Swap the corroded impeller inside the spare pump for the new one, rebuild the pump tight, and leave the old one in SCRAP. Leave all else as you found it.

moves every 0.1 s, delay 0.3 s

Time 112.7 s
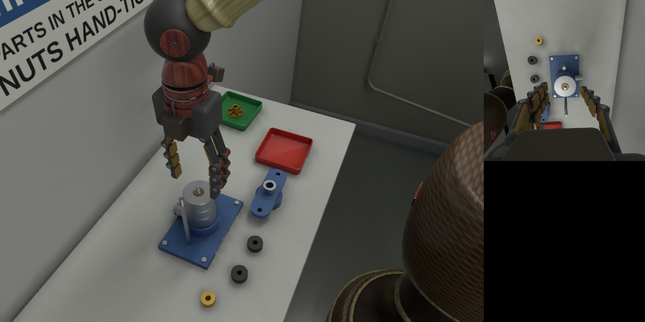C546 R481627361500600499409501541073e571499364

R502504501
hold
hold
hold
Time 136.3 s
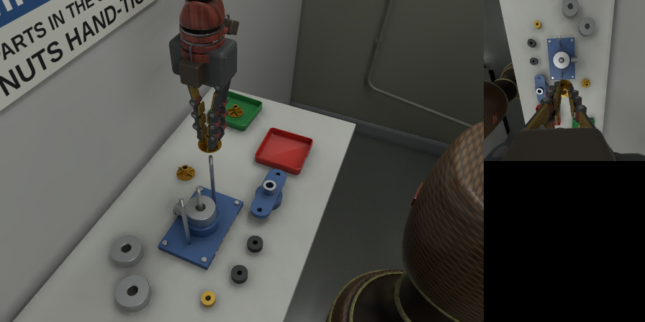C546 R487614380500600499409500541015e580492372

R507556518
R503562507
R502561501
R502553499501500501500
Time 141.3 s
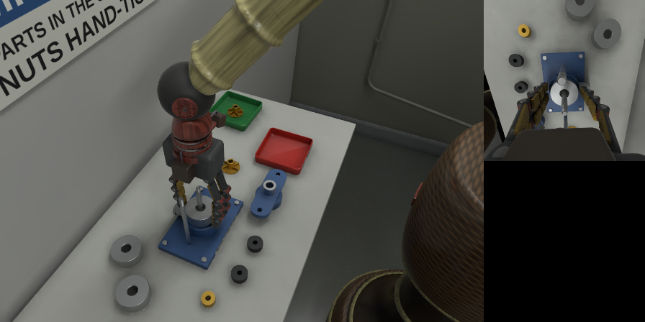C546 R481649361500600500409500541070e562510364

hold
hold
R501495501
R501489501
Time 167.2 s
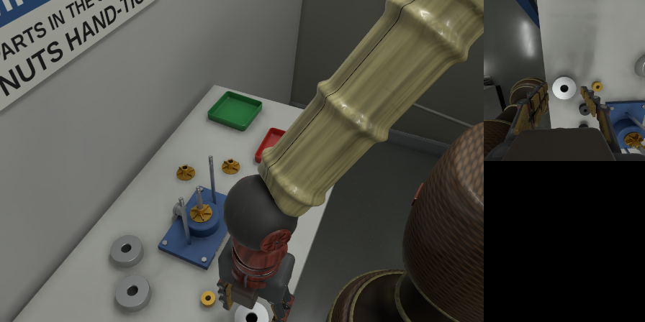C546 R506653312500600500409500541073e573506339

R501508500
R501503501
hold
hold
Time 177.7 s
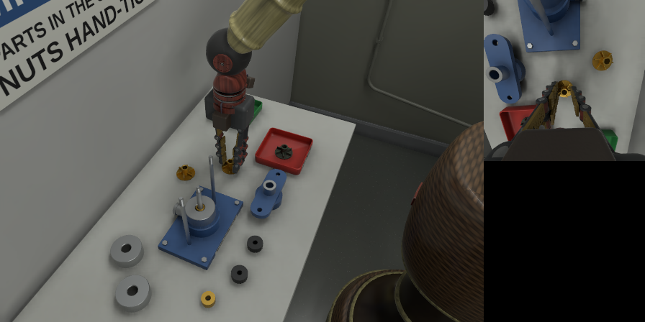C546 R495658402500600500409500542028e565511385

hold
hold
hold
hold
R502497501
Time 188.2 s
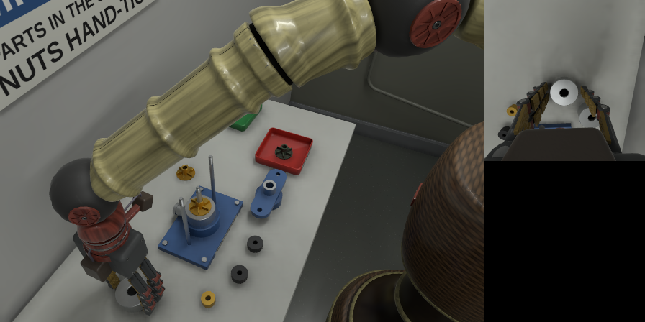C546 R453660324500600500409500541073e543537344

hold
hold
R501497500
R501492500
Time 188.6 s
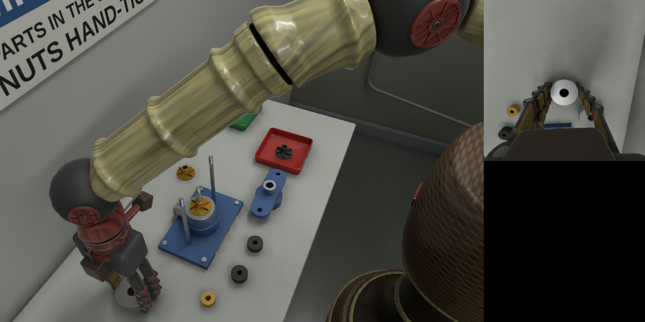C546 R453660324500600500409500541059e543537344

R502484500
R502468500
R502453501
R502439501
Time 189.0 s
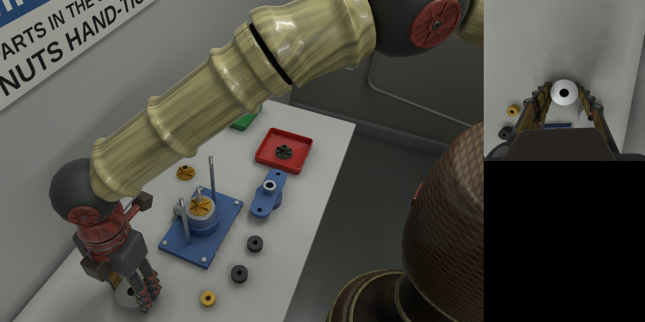C546 R453660324500600500409500541058e543537344

R504433503
R509432510
R516437520
R527451534
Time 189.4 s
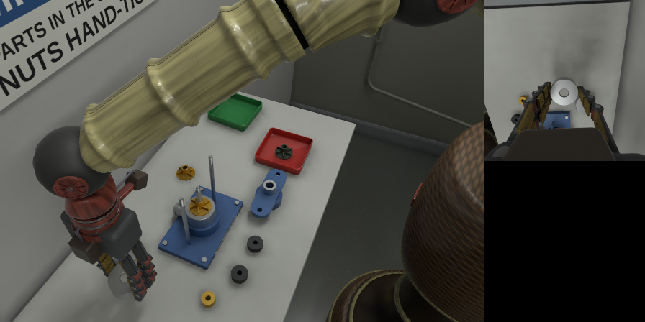C546 R453644324499600500409500541058e547528345

R536466545
R542483553
R542492555
R539501550
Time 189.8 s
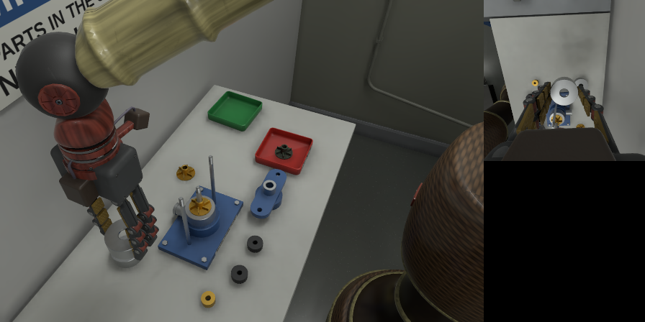C546 R458620331499600500409499541058e557512350

R533506543
R524516530
R515523518
R508522508
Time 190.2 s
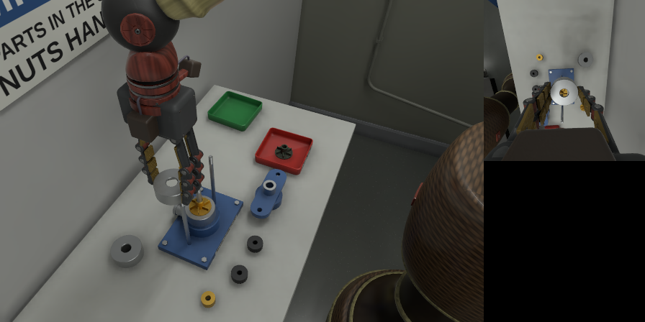C546 R474616353499600499409500541058e570499361

R504514503501500500500
R502504501
hold
hold
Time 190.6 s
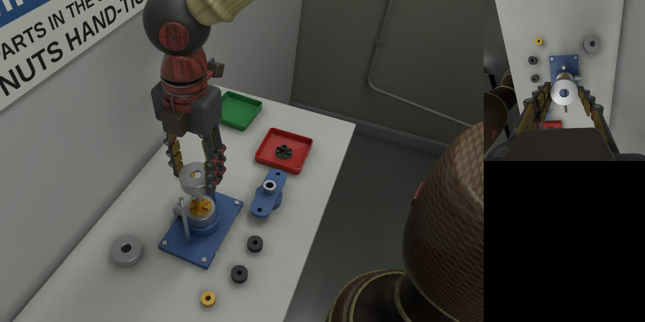C546 R481624361500600500409501541058e571499364

hold
hold
R501502500
R501506501
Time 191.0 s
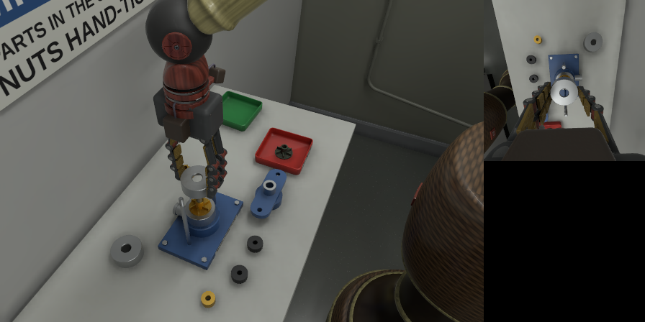C546 R481626361500600500409500541058e571499364

R501515501
R500520501
R501526500
R501525500
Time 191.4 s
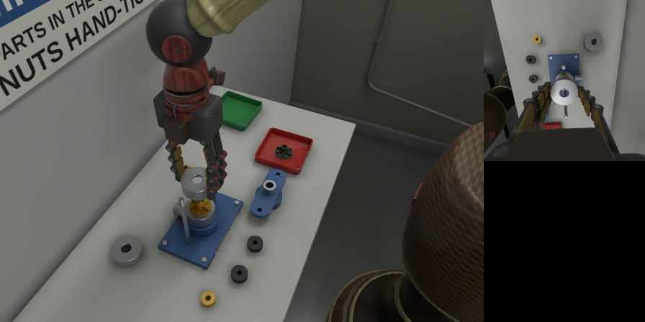C546 R481628361500600500409500541058e570500364

R503520500
R502513500
R502507500
R501504500
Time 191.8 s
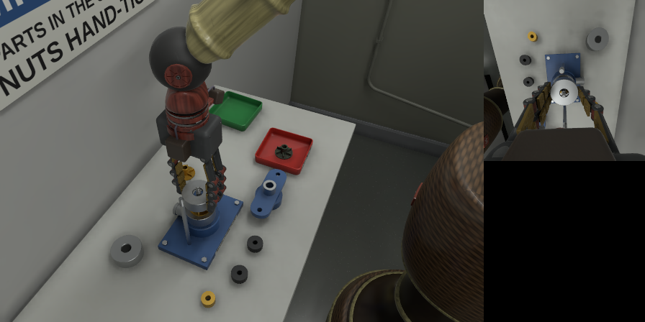C546 R481638362501600500409500541058e566505364

hold
hold
R502500501500500500515
hold
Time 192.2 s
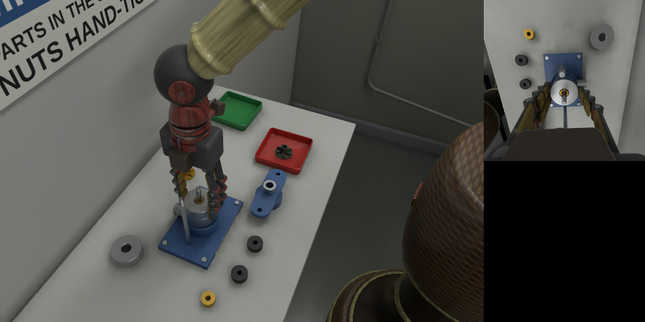C546 R481643361500600500409500541058e564507364

hold
hold
hold
hold
hold
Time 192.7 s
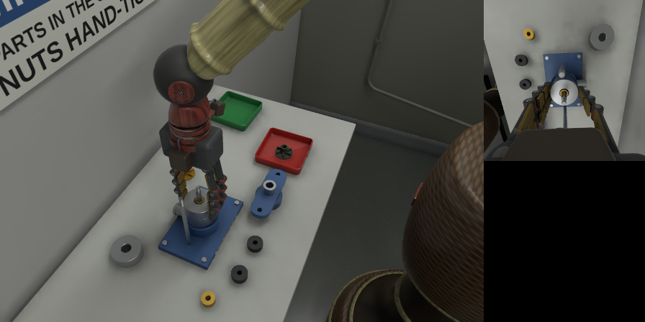C546 R481643361500600500409500541058e564507364

hold
R501492500
R501485500
R501471500
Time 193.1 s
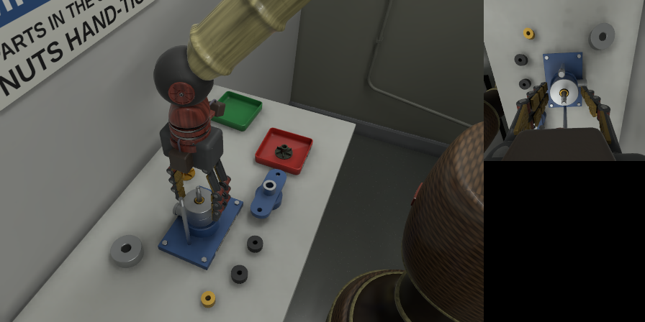C546 R481643362500600500409500541073e564507364

R502461500500500501460
R501451502500500501460
R500451507500500500460
R495460518
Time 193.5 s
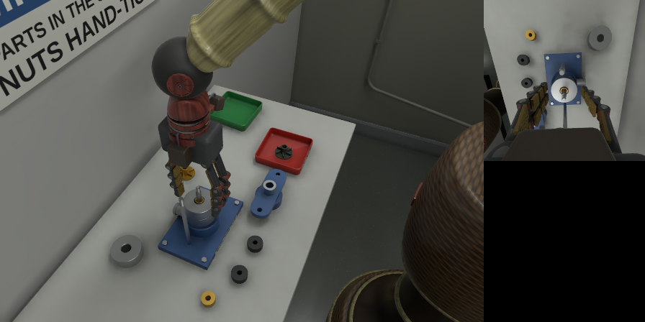C546 R481638362500600500409500541074e566505364

R490473531500500499460
R485488546
R481496557
R481507559
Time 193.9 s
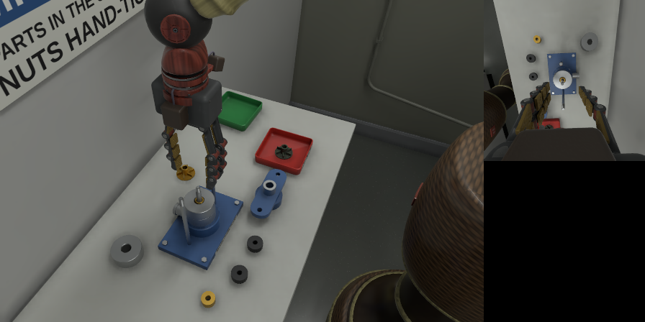C546 R480620364499600500409499541060e572498365

R483516553
R489532540
R493545526
R497553513
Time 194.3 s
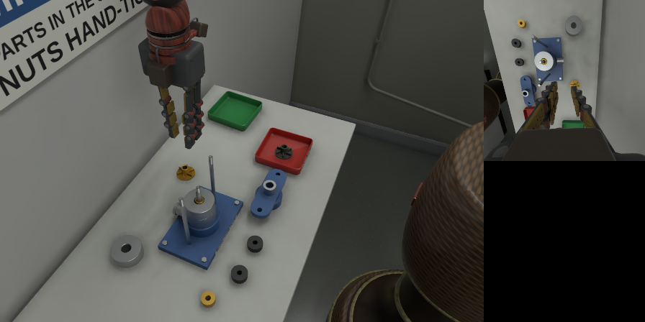C546 R472618385500600499409501541028e567502375

R500553504
R501544500
R502535499
R502523500
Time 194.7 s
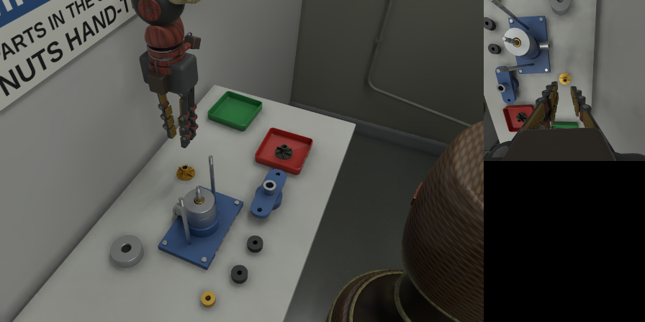C546 R468635397501600499409501541028e558512381

R502514500
hold
R502501499
hold
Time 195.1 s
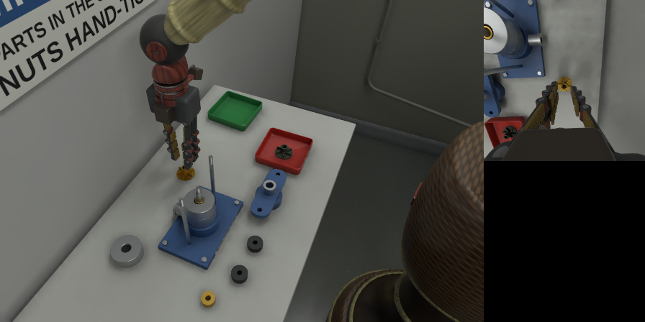C546 R468651398501600500409501541028e554520382

hold
hold
R502504501
R502510501
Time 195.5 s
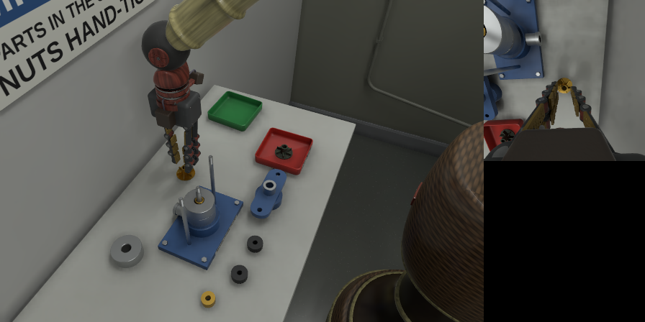C546 R468653397500600500409500541028e553521382

R502513501
R501509501
R501504500
hold
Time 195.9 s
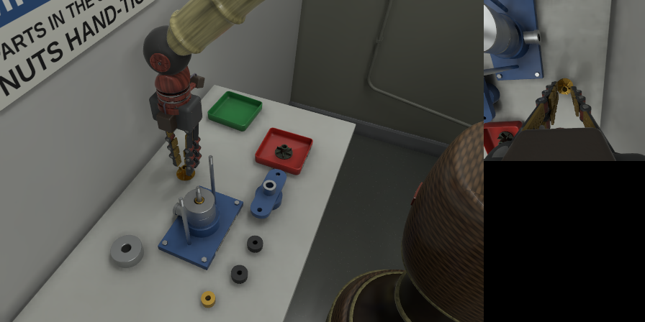C546 R469656398500600500409501541028e552522382

hold
hold
R502498501500501500483
hold
hold
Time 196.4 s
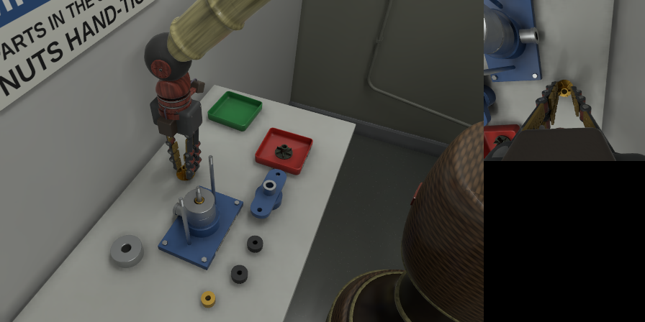C546 R469658398500600500409500541028e551524382

R501498500
hold
hold
hold
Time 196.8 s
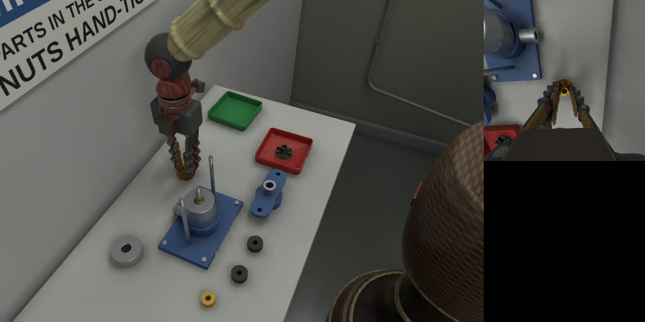C546 R469658398500600500409500542020e551524382

hold
R502495500
R502490500
R501478500
R501465500
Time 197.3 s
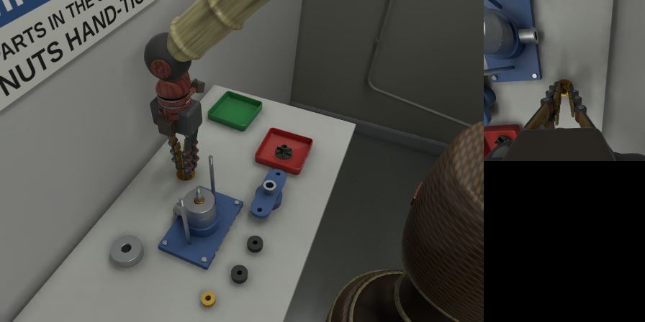C546 R469658398500600500409500542015e551524382

R501450500
R502440500
R502434498
R504434493
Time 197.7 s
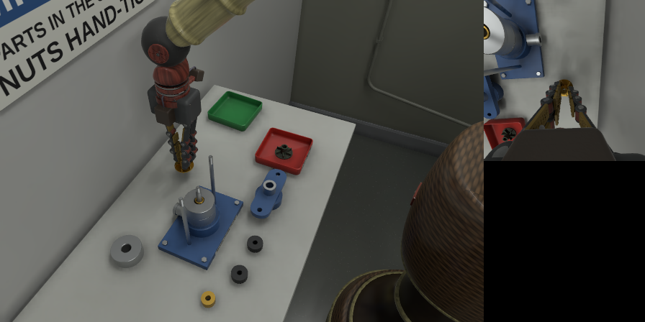C546 R468649398500600500409500542015e554519382

R508443481
R513455467500499500500
R518472453
R521485443
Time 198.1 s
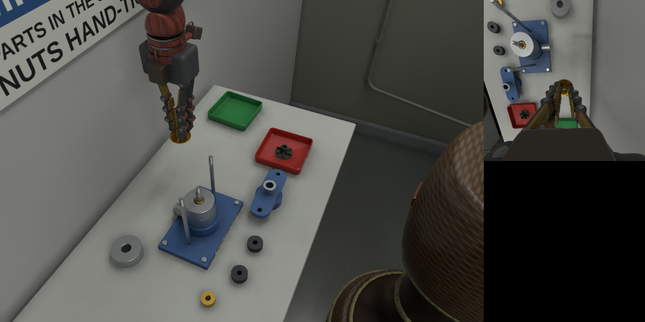C546 R469627397500600500409500542015e562507380

R521496442
R519504448
R515512462
R510520476
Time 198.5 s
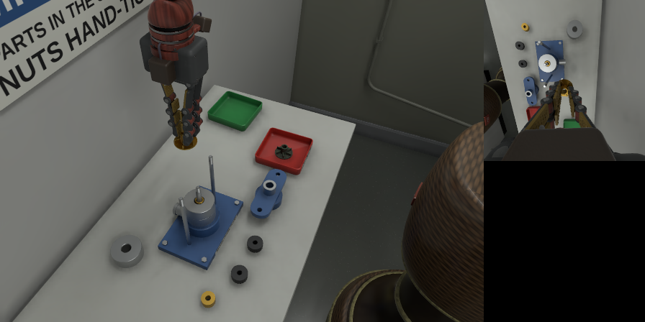C546 R476614376499600501409499541015e571498371

R506522489
R503517496
R502509499
hold
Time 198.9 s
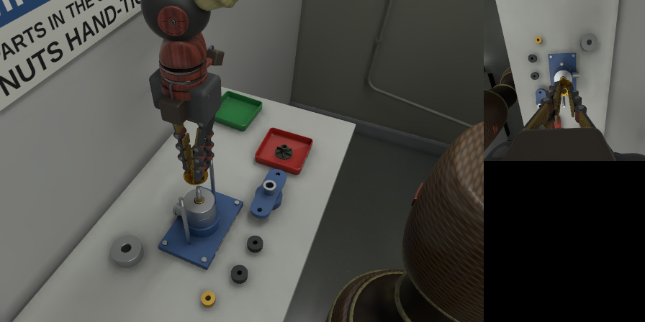C546 R481619363500600501409499541015e573497364

hold
hold
hold
hold
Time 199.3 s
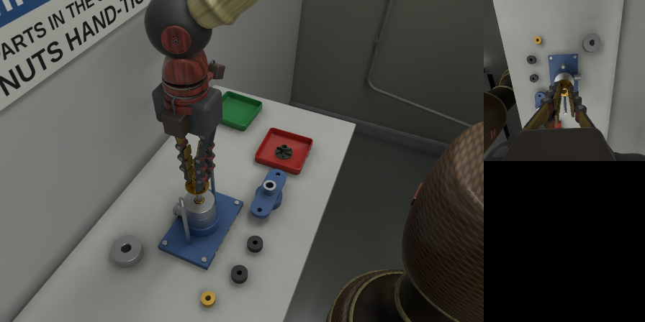C546 R481624361500600500409500541015e572499364

R502499501
R502500502
R502501502
R501502501
R501503500
R501503500
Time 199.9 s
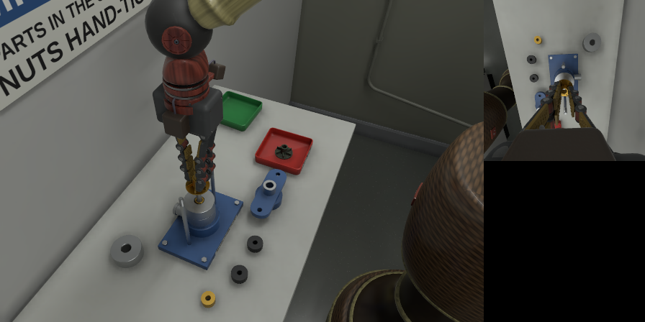C546 R481624362500600500409500541015e572499364

R502503500
R502503500
R502503500
R501503500
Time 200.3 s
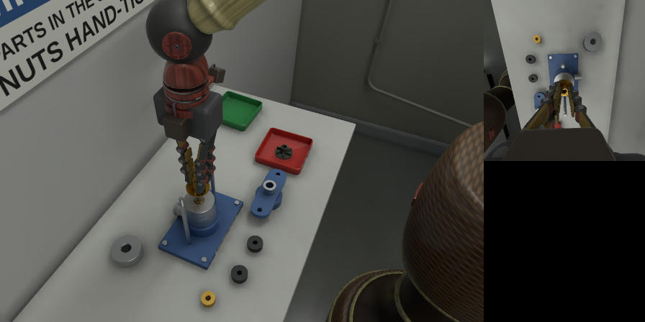C546 R481626362500600500409500541015e571500364

R501503500
R501504501
R502502501
hold
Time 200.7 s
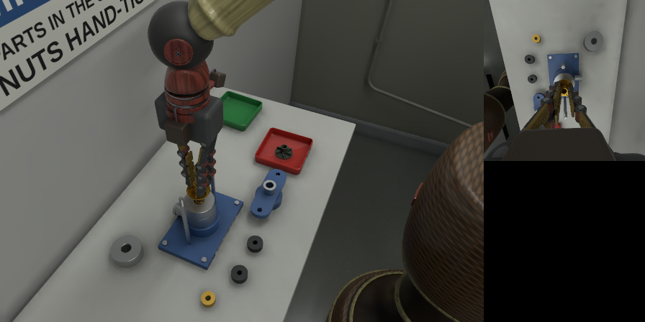C546 R481629362500600500409500541015e570500364

hold
R501504500
R501509500
R502512500
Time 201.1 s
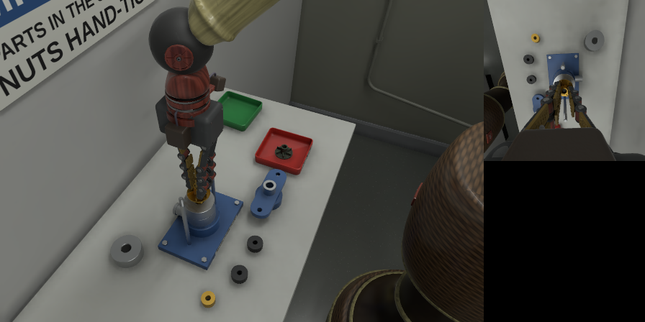C546 R481630362500600500409500541015e569501364

R501508500
R502504501
hold
hold
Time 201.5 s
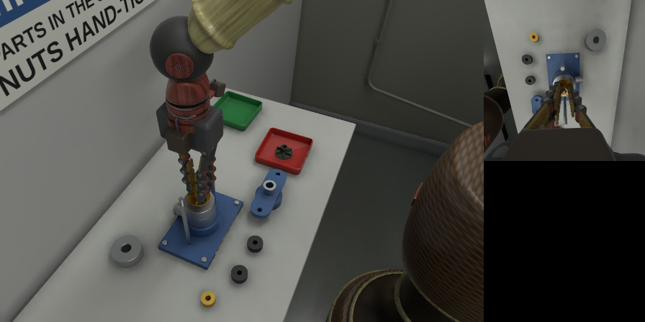C546 R481634362500600500409500541015e568503364

R502499500500501500514
R502499500500500499512
R501499500500500500500
R501499500500500500500
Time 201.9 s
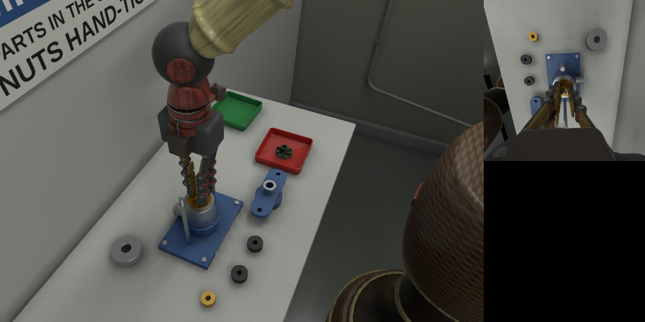C546 R481635362499600500409500541015e567503364

hold
hold
hold
hold
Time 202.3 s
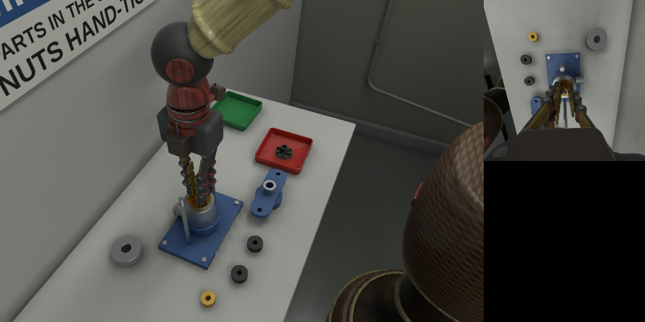C546 R481635362500600500409500541017e567503364

hold
hold
R502492501500500500540
R502484501500500500540
R501470500500500500540
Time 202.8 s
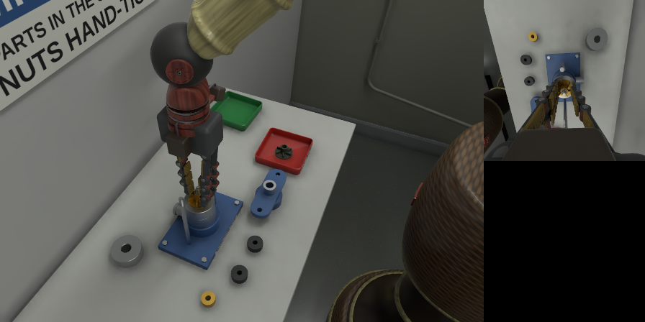C546 R481635362500600500409500541027e567503364

R499461498500500500540
R488460494500500500539
R476468488
R460483481
